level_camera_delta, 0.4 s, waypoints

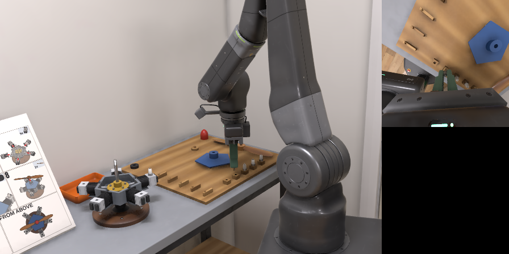R 87 545 1239, -1 100 0, 4 0 100, 8. Base. Camera 1424, -2 33 94, 100 6 0

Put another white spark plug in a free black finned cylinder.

R360452451500500500492 B500500500
